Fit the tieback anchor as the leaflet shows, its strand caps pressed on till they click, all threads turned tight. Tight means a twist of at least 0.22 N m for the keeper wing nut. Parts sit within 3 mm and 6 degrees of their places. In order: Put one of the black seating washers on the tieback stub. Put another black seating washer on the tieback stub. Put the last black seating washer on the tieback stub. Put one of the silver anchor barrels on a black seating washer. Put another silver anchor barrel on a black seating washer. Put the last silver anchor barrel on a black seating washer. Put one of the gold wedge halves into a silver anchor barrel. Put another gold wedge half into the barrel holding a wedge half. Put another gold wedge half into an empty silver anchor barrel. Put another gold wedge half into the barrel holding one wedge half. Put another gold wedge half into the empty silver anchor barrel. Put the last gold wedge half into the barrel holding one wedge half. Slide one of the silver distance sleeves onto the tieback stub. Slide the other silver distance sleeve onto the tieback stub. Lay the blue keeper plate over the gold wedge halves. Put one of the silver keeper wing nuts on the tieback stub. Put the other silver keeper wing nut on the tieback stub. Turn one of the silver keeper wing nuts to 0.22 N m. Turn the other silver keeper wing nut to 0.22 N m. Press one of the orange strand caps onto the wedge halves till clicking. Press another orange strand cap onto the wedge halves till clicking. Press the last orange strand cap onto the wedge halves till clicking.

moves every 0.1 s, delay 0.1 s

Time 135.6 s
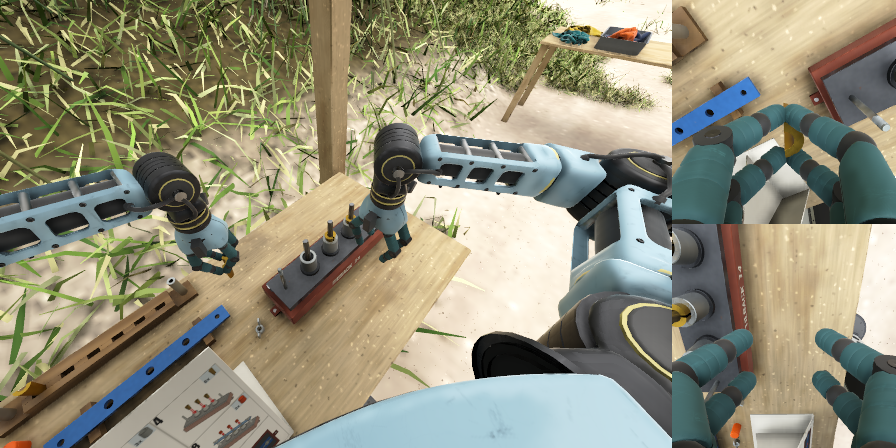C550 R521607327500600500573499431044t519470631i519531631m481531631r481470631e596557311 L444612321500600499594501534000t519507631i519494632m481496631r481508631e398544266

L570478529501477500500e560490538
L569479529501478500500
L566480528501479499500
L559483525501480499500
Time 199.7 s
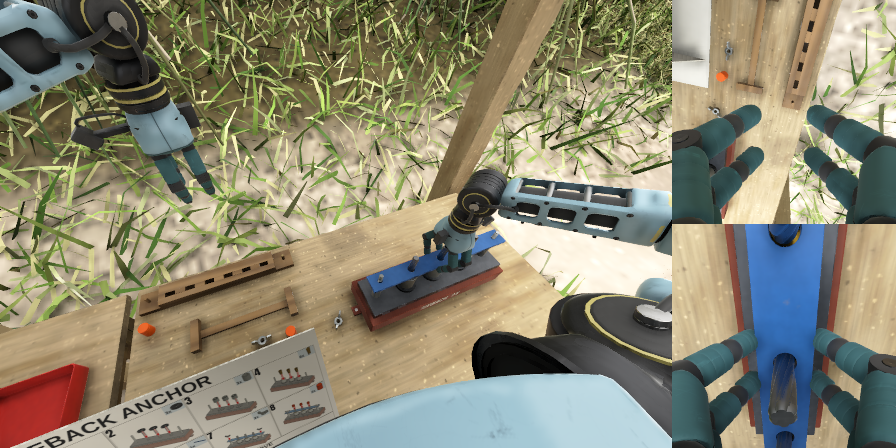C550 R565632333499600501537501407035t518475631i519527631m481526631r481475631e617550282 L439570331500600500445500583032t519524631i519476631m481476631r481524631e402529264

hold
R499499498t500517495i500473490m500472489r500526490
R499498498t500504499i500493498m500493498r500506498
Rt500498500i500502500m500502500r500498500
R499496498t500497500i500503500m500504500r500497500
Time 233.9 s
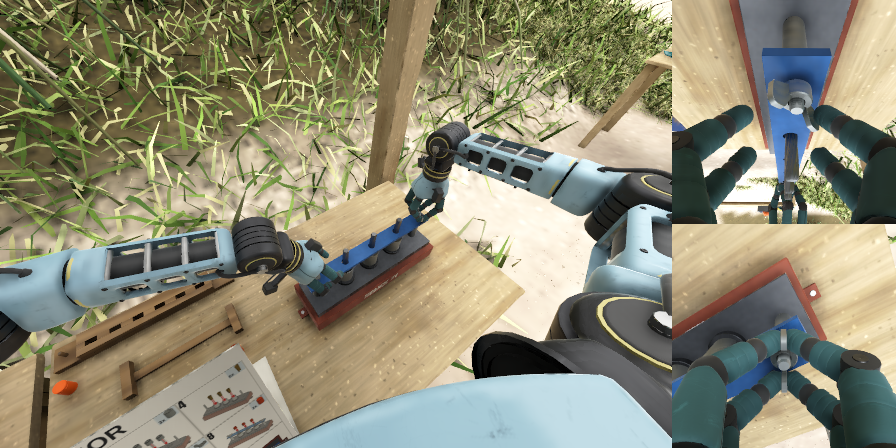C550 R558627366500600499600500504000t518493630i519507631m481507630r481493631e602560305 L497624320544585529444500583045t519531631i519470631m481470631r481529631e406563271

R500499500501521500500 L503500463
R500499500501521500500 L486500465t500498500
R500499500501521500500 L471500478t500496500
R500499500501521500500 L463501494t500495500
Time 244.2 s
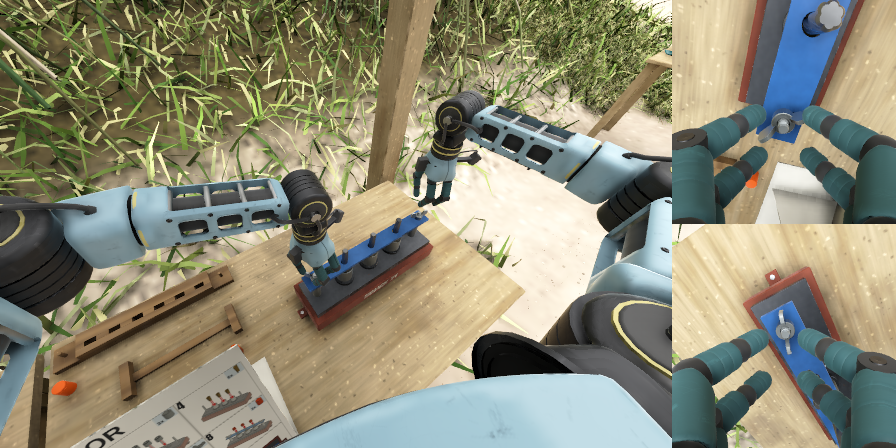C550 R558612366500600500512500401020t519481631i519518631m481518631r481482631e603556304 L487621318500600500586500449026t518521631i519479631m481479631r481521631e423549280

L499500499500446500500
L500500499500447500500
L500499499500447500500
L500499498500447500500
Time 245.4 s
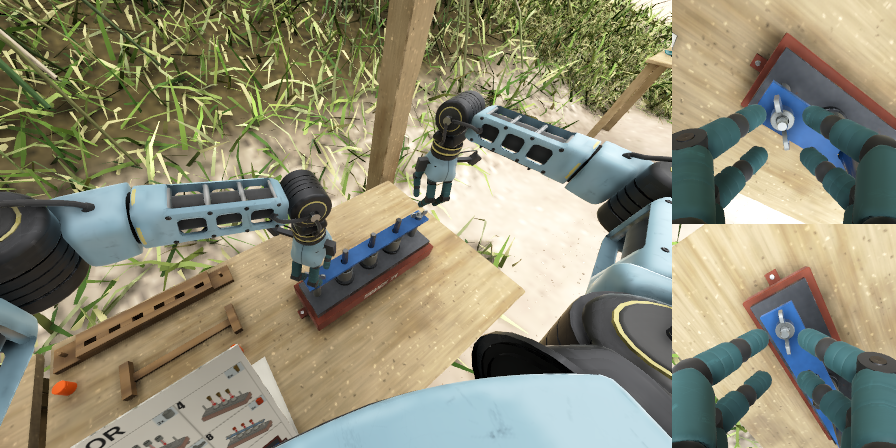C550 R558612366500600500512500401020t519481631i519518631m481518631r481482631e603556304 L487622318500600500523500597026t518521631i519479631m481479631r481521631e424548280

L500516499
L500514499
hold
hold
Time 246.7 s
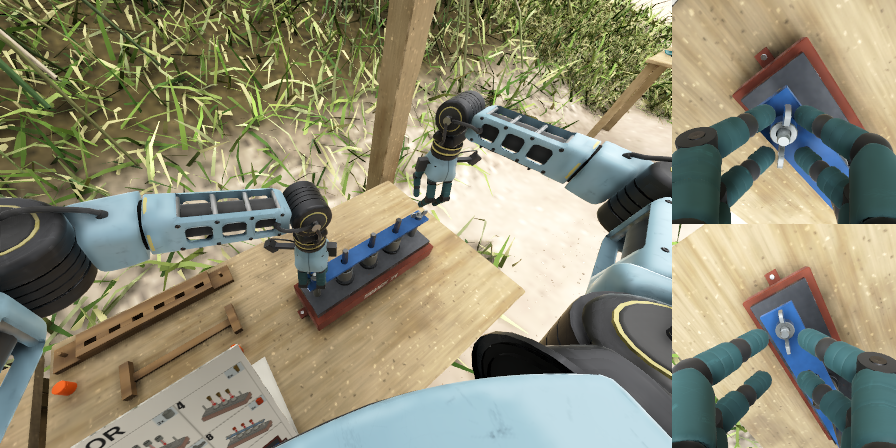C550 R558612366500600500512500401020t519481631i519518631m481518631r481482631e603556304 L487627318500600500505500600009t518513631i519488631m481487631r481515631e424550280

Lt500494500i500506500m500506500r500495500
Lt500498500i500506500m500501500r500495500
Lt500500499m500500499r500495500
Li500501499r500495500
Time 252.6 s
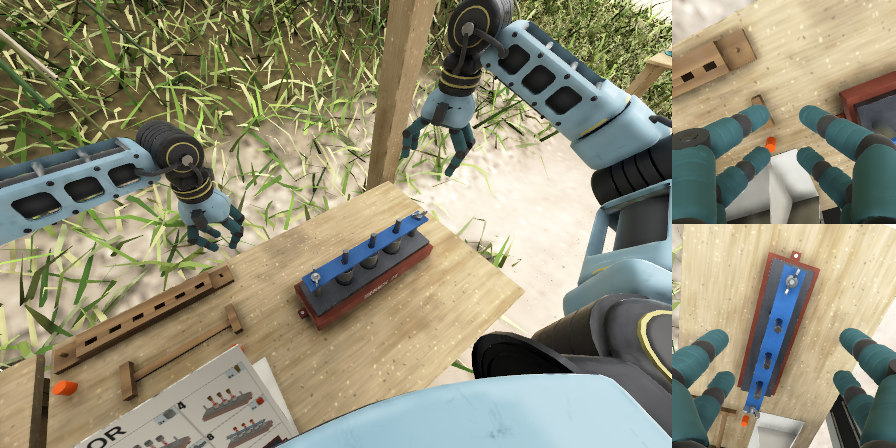C550 R544577357500600501585500448080t519452631i519549631m481548631r481452631e598550309 L439607330500600500598500519021t518519631i519482631m481482631r481518631e398543265

R437528456499458500500
R437530456499458501500
R438531455499459501500
R438531455499459501500
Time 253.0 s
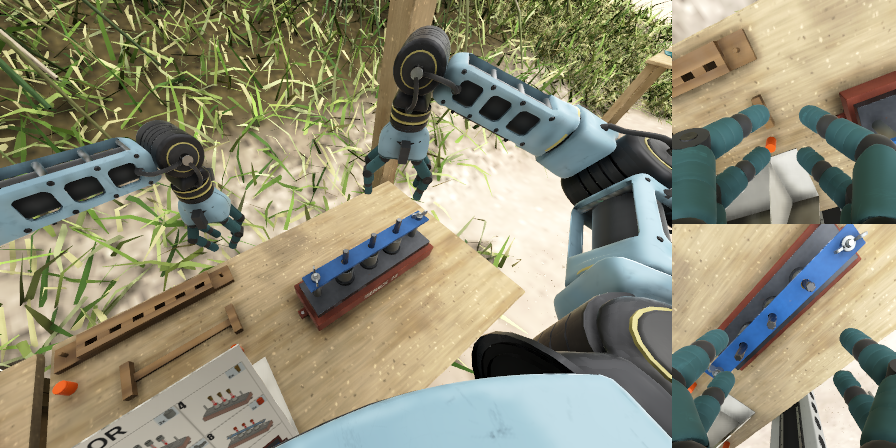C550 R523587343501600501600499494081t519452631i519549631m481548631r481452631e591554315 L439607330500600500598500519021t518519631i519482631m481482631r481518631e398543265

R437531455499459500500e460511522
R437531456499459500500
R437531456499459501500
R438531456500459501500
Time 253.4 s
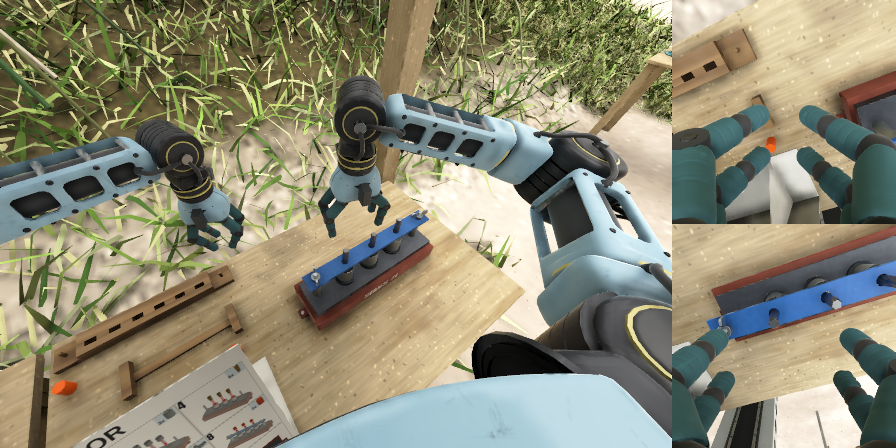C550 R503597329501600500591499541081t519452631i519549631m481548631r481452631e577557322 L439607330500600500598500519021t518519631i519482631m481482631r481518631e398543265

R438531455500459501500
R438531455500459501500
R438531455499458501500
R438531456499458501500
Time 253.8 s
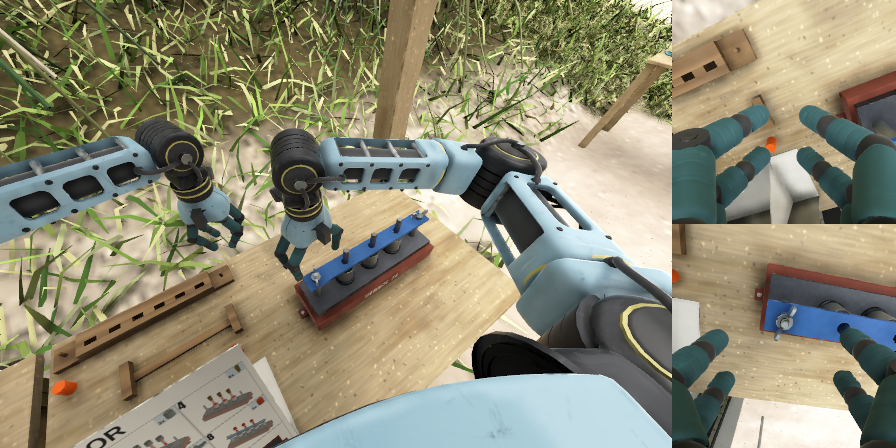C550 R482607314501600500561499579081t519452631i519549631m481548631r481452631e556562326 L439607330500600500598500519021t518519631i519482631m481482631r481518631e398543265

R438531456500459501500
R438532456500459501500
R439533456500459501500
R441537458500459501500
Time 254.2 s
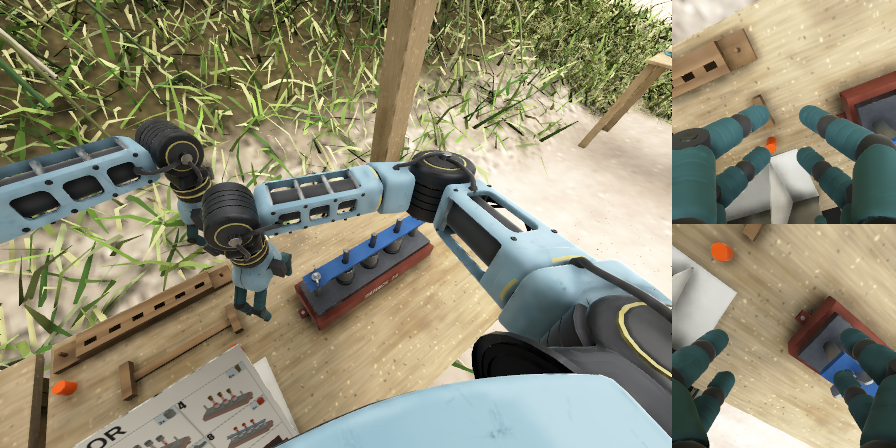C550 R461618300502600500518500598081t519452631i519549631m481548631r481452631e533566322 L439607330500600500598500519021t518519631i519482631m481482631r481518631e398543265

R449546463500459501500
R458556469500459502500
R472562479500461502500
R484563488500464502500
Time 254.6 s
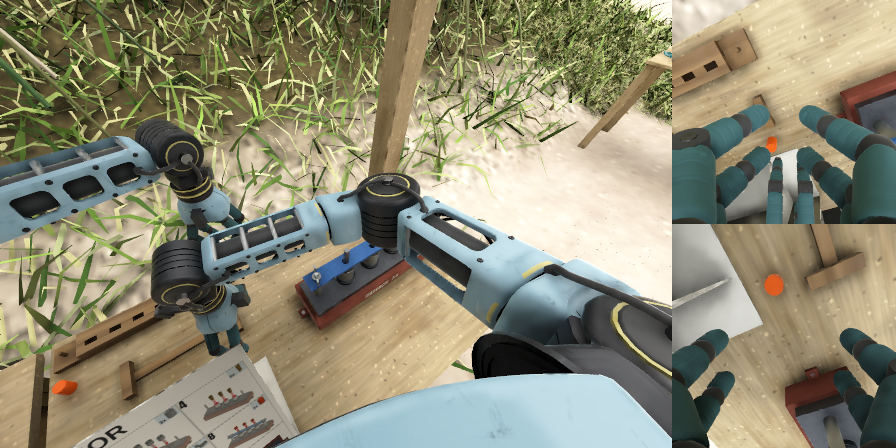C550 R446635289502600500471501596081t519452631i519549631m481548631r481452631e518571313 L439607330500600500598500519021t518519631i519482631m481482631r481518631e398543265

R494553494500471502500
R498541498500479501500
R500524498500487501500
R501511499
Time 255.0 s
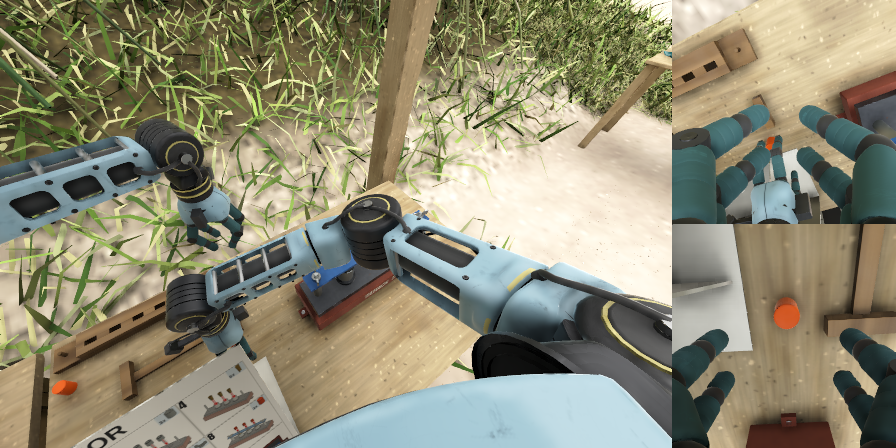C550 R444650288501600500445501583081t519452631i519549631m481548631r481452631e515577309 L439607330500600500598500519021t518519631i519482631m481482631r481518631e398543265

hold
hold
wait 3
R502500500
hold
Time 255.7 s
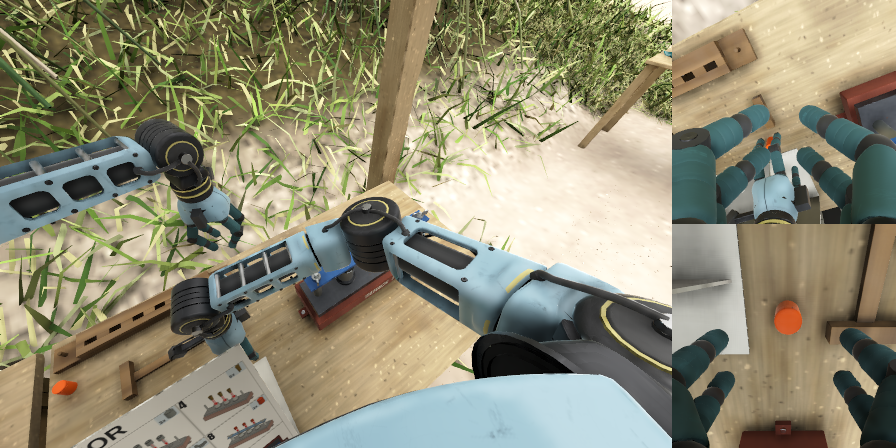C550 R444651288500600500443500582081t519452631i519549631m481548631r481452631e515577309 L439607330500600500598500519021t518519631i519482631m481482631r481518631e398543265

hold
hold
L483508486500505500500t500506500i500494500m500494500r500506500
L465516473500510500500t500518500i500482500m500482500r500518500
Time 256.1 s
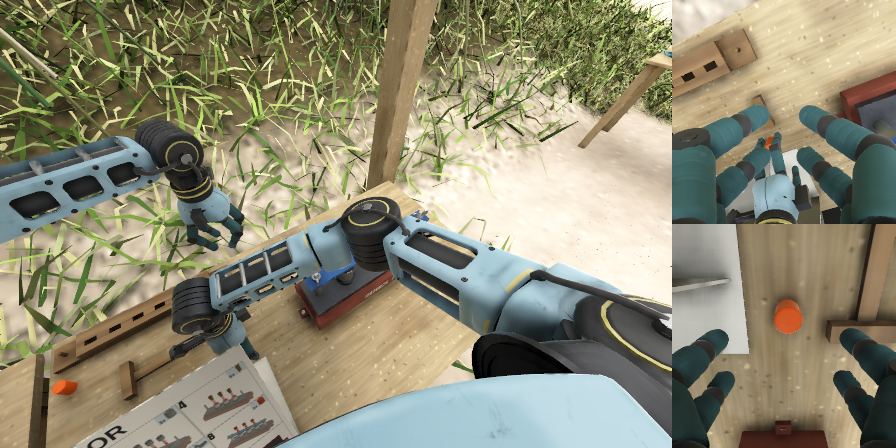C550 R444651288500600500443500582081t519452631i519549631m481548631r481452631e515577309 L438607329500600500598500517023t518520631i519481631m481481631r481519631e397543264

L449523463500514500500t500528500i500471500m500471500r500529500
R500499498500502500500 L444525459500515500500t500523500
R501497499501510499500 L442526457499515500500e467508451
R501494499501521498500 L443527457499516500500
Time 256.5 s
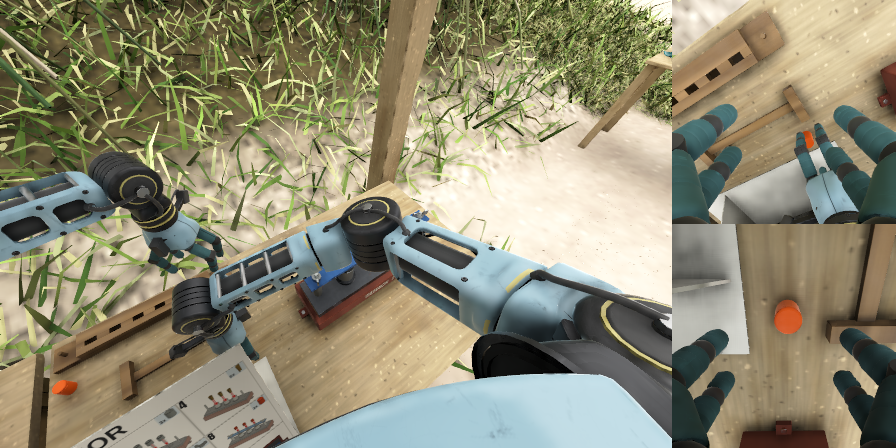C550 R444651288501600500446500584081t519452631i519549631m481548631r481452631e516577310 L420616316500600501600500501077t518547632i519454632m481454631r481546631e385547249

R501492499502532496500 L444527457499516500500r500503500
R500490498502539495500 L444527458499516501500
R498490497502543494500 L443526458500515501500
R497490496501544494500 L443526457500515501500
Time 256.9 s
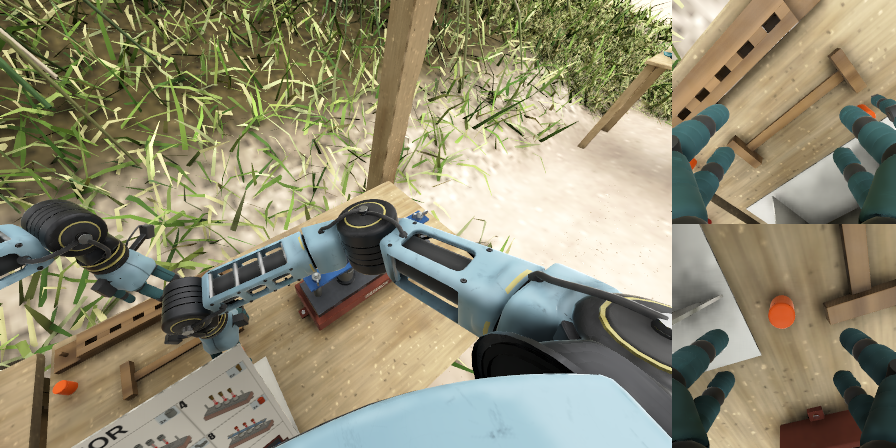C550 R444648288507600501485500599081t519452631i519549631m481548631r481452631e513577307 L400625302500600500598500482080t518548632i519452631m481452631r481549631e377551231

R497492494500545494500 L443526457500516501500
R497493492499545494500 L443526458499516501500
R496495492498545495500e491508488 L443527458499516500500
R495497492498545495500 L443526458500516501500
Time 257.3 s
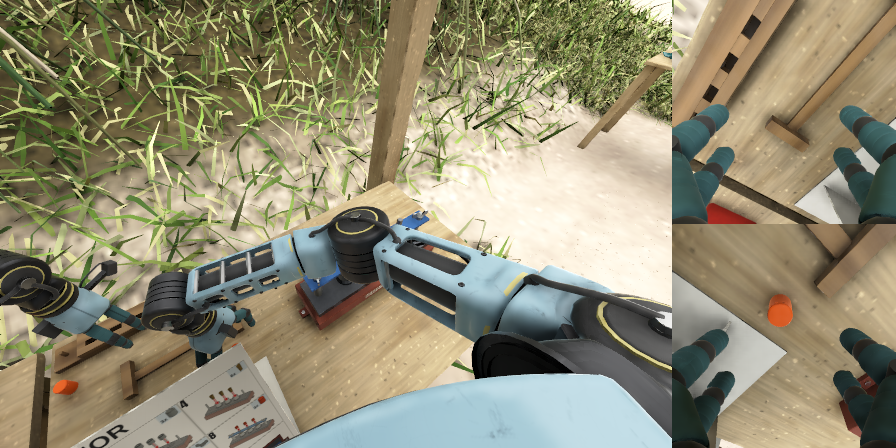C550 R443646286513599494537500593081t519452631i519549631m481548631r481452631e510578304 L380635288501600500593500464080t518548632i519452631m481452631r481549631e375554216

R495500492497545495500 L443526458500516501500
R495501492496545496500 L443526457500516501500
R497504493495545496500 L443526458500516501500
R498507495495544497500 L445525459500515501500
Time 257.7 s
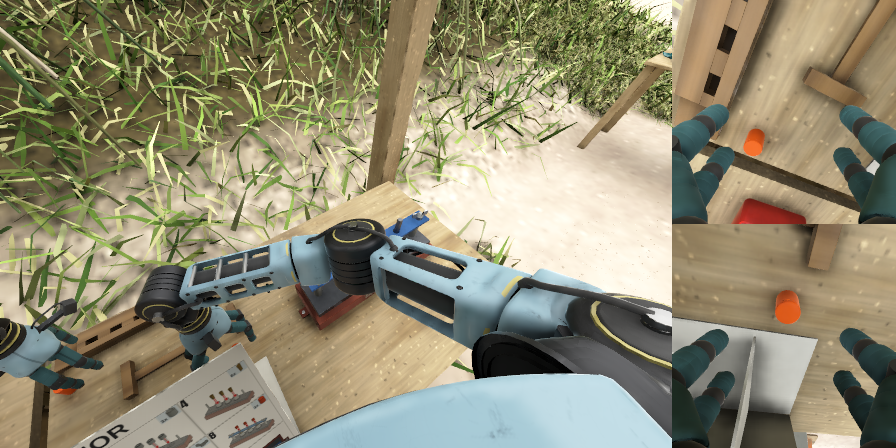C550 R441646283513598483579500561081t519452631i519549631m481548631r481452631e509581302 L360644274501600500585500447080t518548632i519452631m481452631r481549631e376556206

R499509497495542498500 L450522463500514501500
R501509498495539499500 L458518468500512501500
R502507499495531499500 L473511479
R502505500497523500500 L487505489500504501500
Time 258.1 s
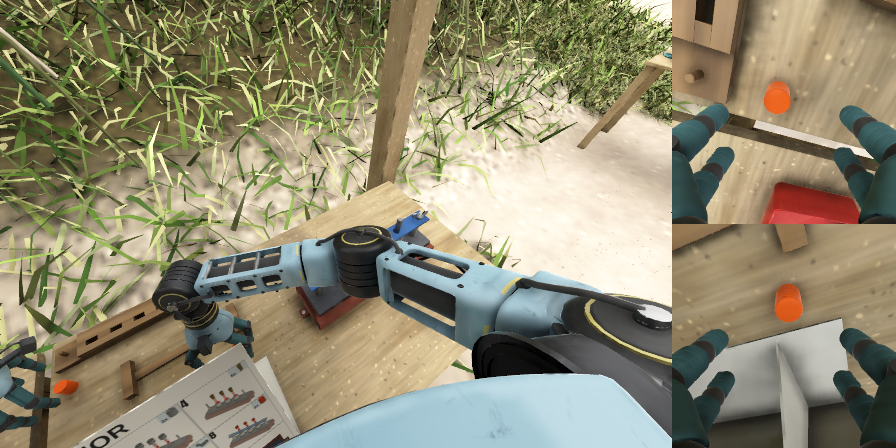C550 R440649282505596473598500519081t519452631i519549631m481548631r481452631e513585303 L345651263501600500576500436080t518548632i519452631m481452631r481549631e376557204

R502502500498513500500
hold
R501499499
hold
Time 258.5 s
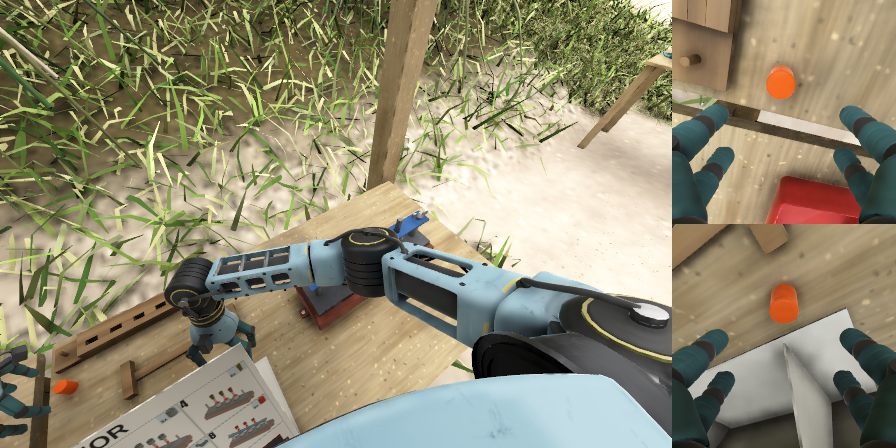C550 R440650282502596470600500507081t519452631i519549631m481548631r481452631e515586303 L343652262500600500576500435080t518548632i519452631m481452631r481549631e376557204

R501500499
hold
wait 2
L503498501
L504498501
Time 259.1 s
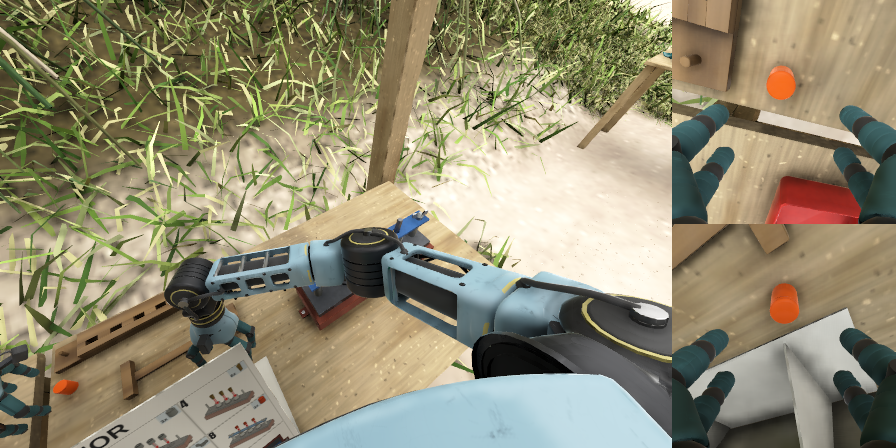C550 R440650282502596470600500508081t519452631i519549631m481548631r481452631e515586303 L344652262500600500576500435080t518548632i519452631m481452631r481549631e376557204

hold
hold
hold
R502508500t500506500i500494500m500493500r500506500
R502516500t500511500i500489500m500489500r500511500
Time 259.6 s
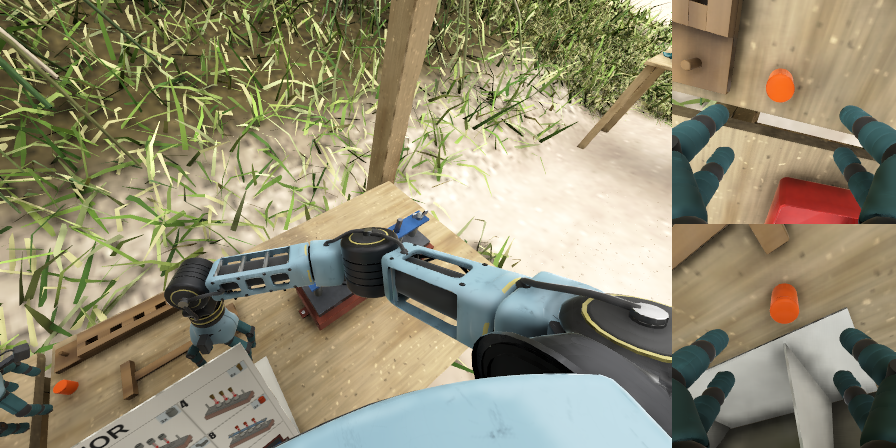C550 R440650282502596470600500508080t519452631i519548631m481548631r481452631e515587303 L344651262500600500576500435080t518548632i519452631m481452631r481549631e376557204

R502524500t500511500i500489500m500489500r500511500
R502525500t500511500i500489500m500489500r500511500
R502522500t500512500i500489500m500488500r500511500
R502516499t500512500i500488500m500488500r500512500
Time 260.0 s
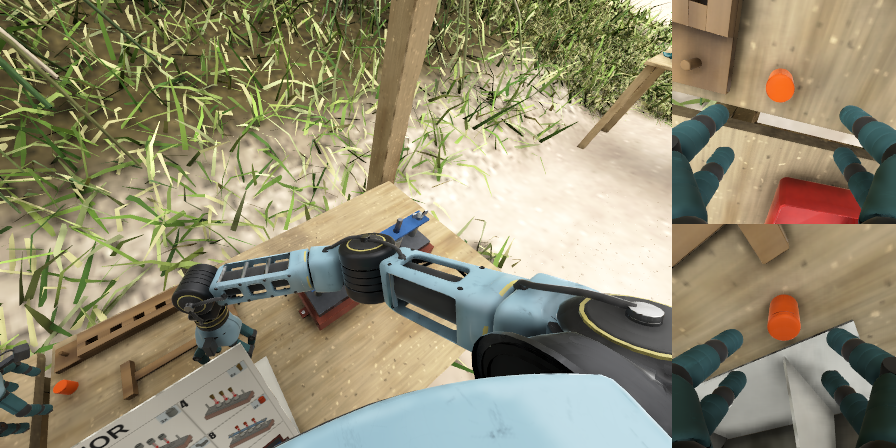C550 R440658282503595470600500508054t519466631i519536631m481535631r481464631e514589300 L344651262500600500576500435080t518548632i519452631m481452631r481549631e376557204

Rt500513500i500488500m500488500r500512500
R501503499t500513500i500487500m500487500r500513500
Rt500512500i500487500m500487500r500513500
Rt500506500i500488500m500494500r500511500
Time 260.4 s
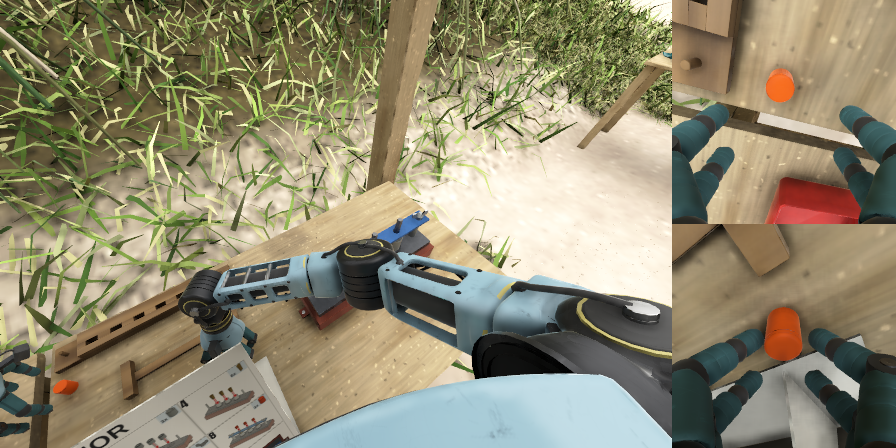C550 R440661282503595470600500508024t519482632i519522632m481521632r481478632e513590300 L344651262500600500576500435080t518548632i519452631m481452631r481549631e376557204

Rt500500499i500499499m500494499
Rt500506498i500491497m500494498r500506498
Rt500514494i500481492m500484493r500514493
Rt500520492i500471487m500477488r500522488
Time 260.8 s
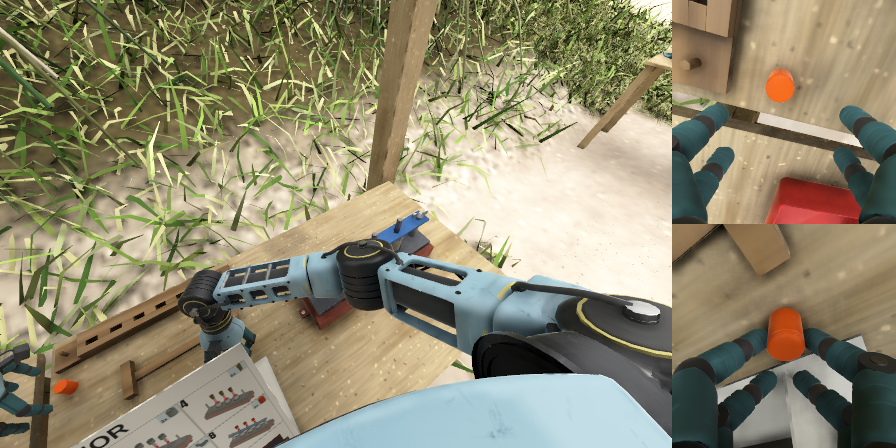C550 R440661282503596470600500508020t519484632i519520632m481512630r481488631e513590300 L344651262500600500576500435080t518548632i519452631m481452631r481549631e376557204

R502498500t500521490i500468484m500478487r500521487
R502493500m500482490r500517490
R501479500500494500500m500483490
R501462500500488500500t500519491
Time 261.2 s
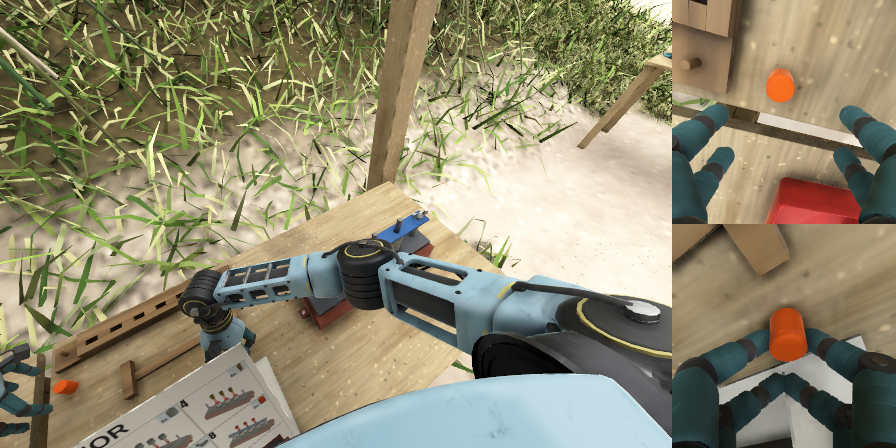C550 R440660282503596471600500508018t519486631i519520632m481505627r481495627e514589300 L344651262500600500576500435080t518548632i519452631m481452631r481549631e376557204

R502444501500479500500
R506433505500473500500e494474513
R517435518500469499500
R528444532500467499500
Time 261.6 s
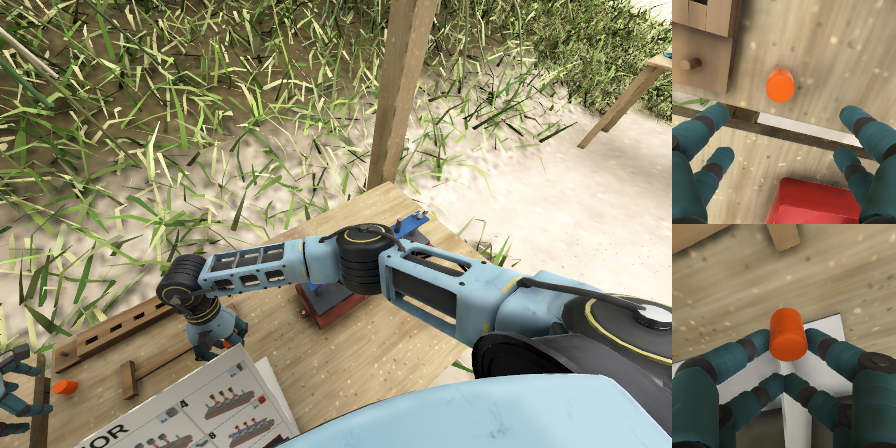C550 R441642284509596472595500532018t519486631i519520632m481505627r481495627e513581306 L344651262500600500576500435080t518548632i519452631m481452631r481549631e376557204

R539458545500466499500
R546470553499466499500
R550477557499466499500e531474529
R551480558500466498500e533469527
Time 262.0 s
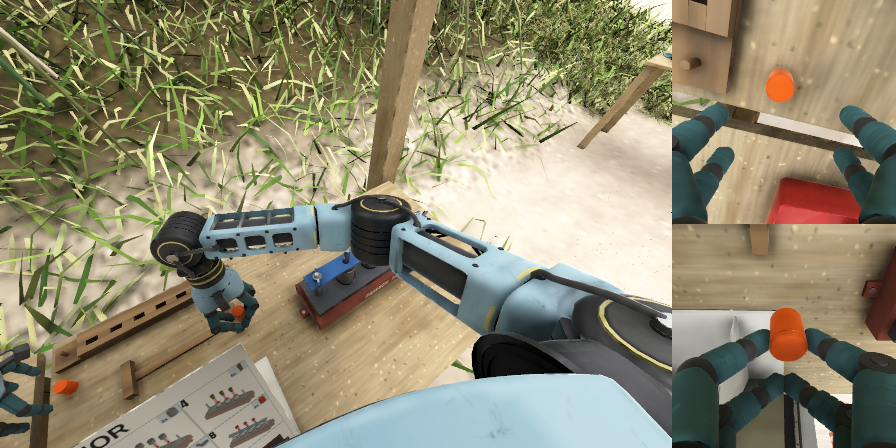C550 R454628299518596478576501566018t519486631i519520632m481505627r481495627e522573315 L344651262500600500576500435080t518548632i519452631m481452631r481549631e376557204

R553481557500467498500e535467525
R554481555500467499500e539468522
R558481551500467499500e544466520
R562480547500466499500e549470516 Le498497504
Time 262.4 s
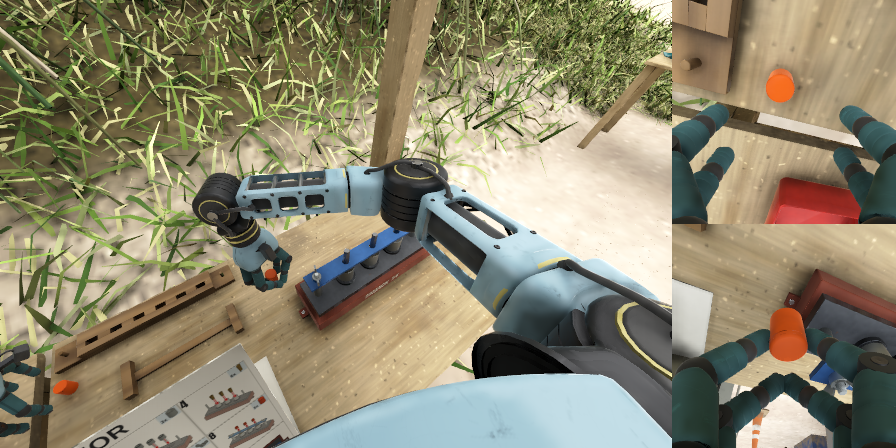C550 R471622318526596487545500589018t519486631i519520632m481505627r481495627e536562324 L344651262500600500576500435080t518548632i519452631m481452631r481549631e376557204

R566480541500466499500e555475511
R569481536499466498500 Le499497505
R572482532500467498500 L501499499
R573482529500467499500
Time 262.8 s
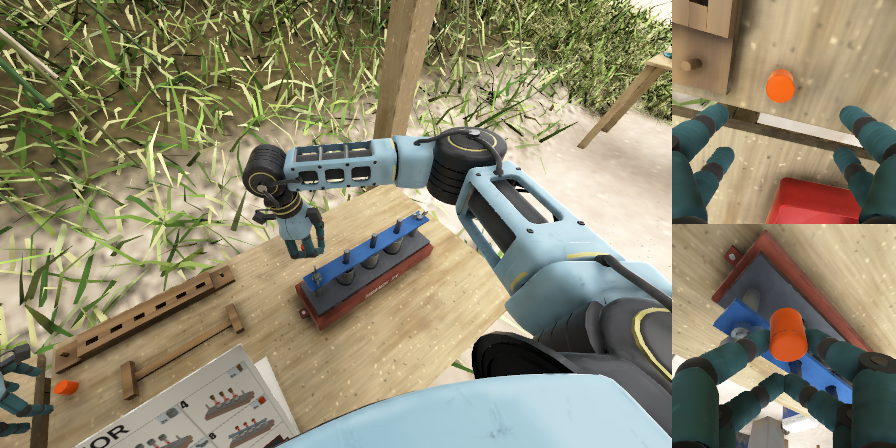C550 R492616333529596498507500600018t519486631i519520632m481505627r481495627e556555327 L344652262500600500576500434080t518548632i519452631m481452631r481549631e376557204

R574481527500467499500
R574482525500467499500
R570484523500469498500
R562489521500472498500
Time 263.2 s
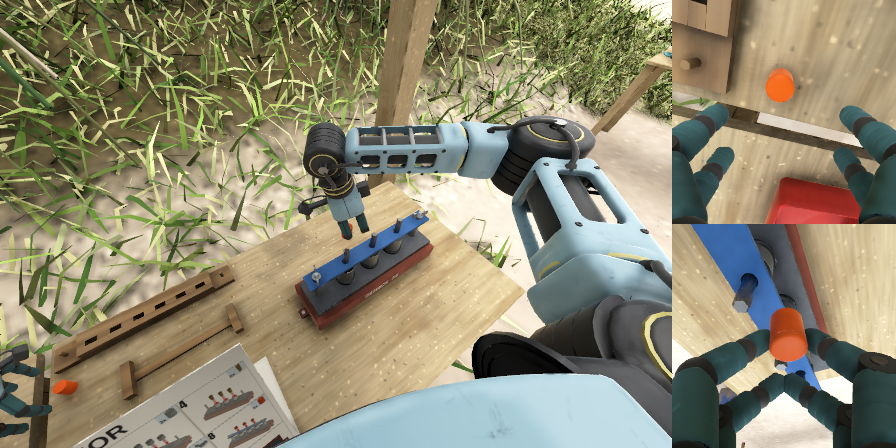C550 R516609342527596510468499595018t519486631i519520632m481505627r481495627e580551321 L344651262500600500576500435080t518548632i519452631m481452631r481549631e376556204

R545500515500477499500
R528510509500484499500
R513511504500491499500
R505507501t500518492i500467483
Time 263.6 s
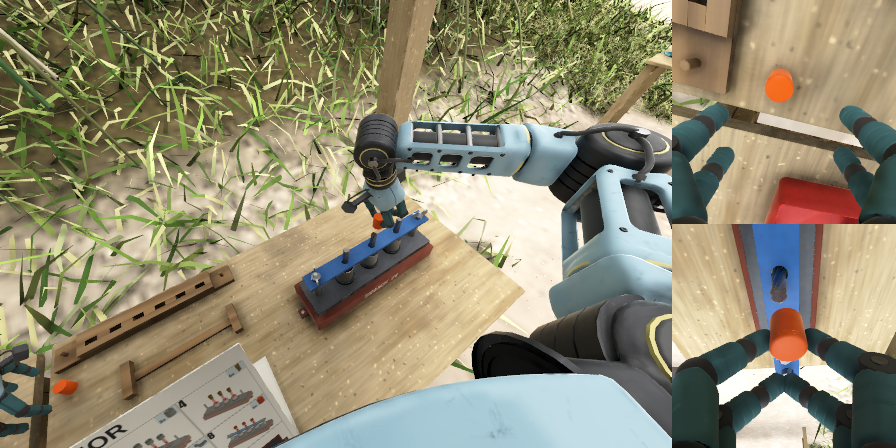C550 R530609348524596516446499584018t519486631i519520632m481505627r481495627e590551316 L344651262500600500576500435080t518548632i519452631m481452631r481549631e375556204

hold
hold
hold
hold
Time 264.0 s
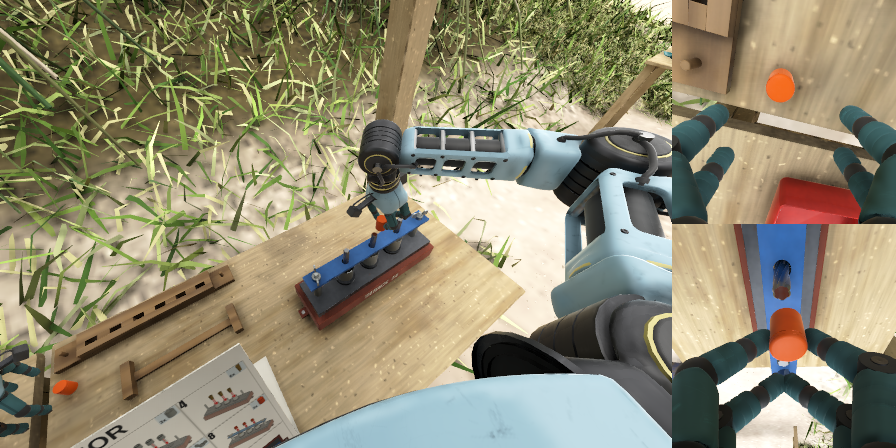C550 R531610348525595517444500583018t519486631i519520632m481505627r481495627e590552316 L344651262500600500576500435080t518548632i519452631m481452631r481549631e375556204

hold
R495500493500499503500t500524488i500460475m500476484r500524484
R489501487500499505500t500525487i500458473m500474482r500526482
R490502487t500526487
R495503492i500458473
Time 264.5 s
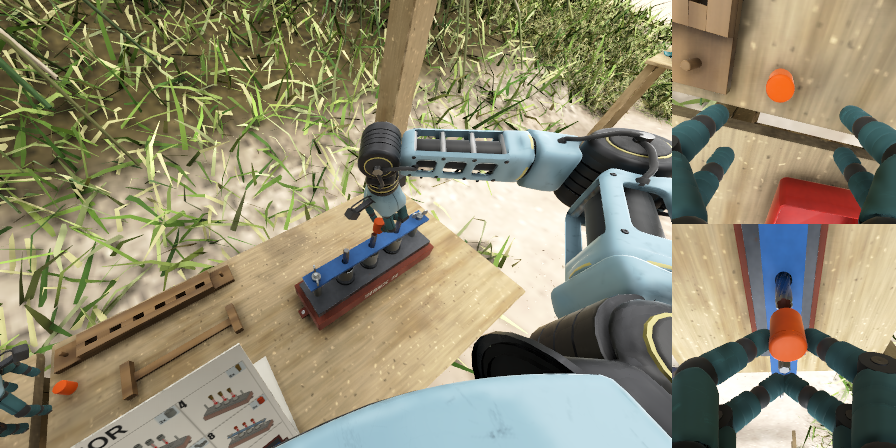C550 R528611345521596517443498582017t519486631i519519632m481505627r481495627e591552316 L344651262500600500576500435080t518548632i519452631m481452631r481549631e375556204

R499504497
R500505499500500501500
R501506499e500499501
R501509499e500499501
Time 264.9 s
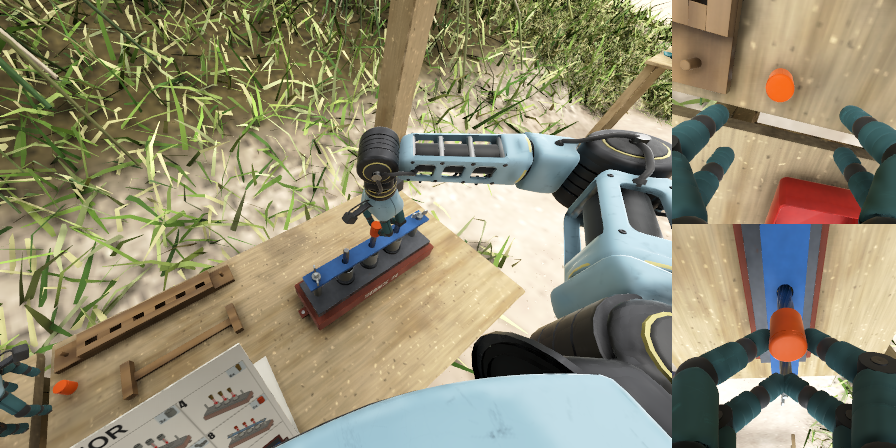C550 R527612344520596517443497582017t519486631i519519632m481505627r481495627e590552316 L344651262500600500576500435080t518548632i519452631m481452631r481549631e376556204

R502513499
R501517499
R501518499
R501517500
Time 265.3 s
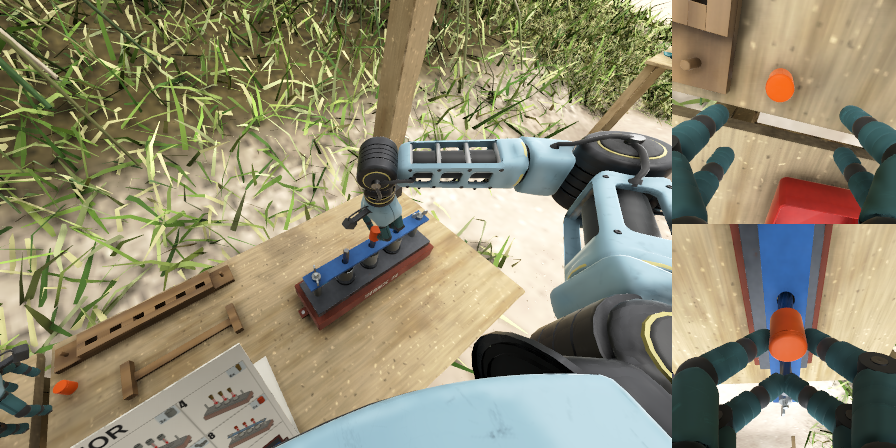C550 R527618344520596517443497582017t519486631i519519632m481505627r481495627e590553316 L344651262500600500576500435080t518548632i519452631m481452631r481549631e376556204

R501515499
R502513499
R502514499
R502514500t500527485i500459474r500526481
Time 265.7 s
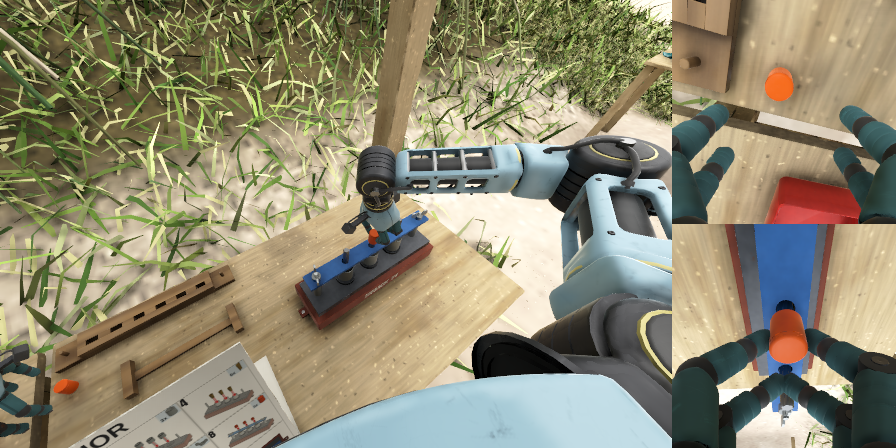C550 R527620345519597518444496582017t518486630i519519631m481505627r481495627e590554317 L344652262500600500576500435080t518548632i519452631m481452631r481549631e376556205

hold
hold
hold
hold
R502504501t501523489i500460478m500477484r500523484
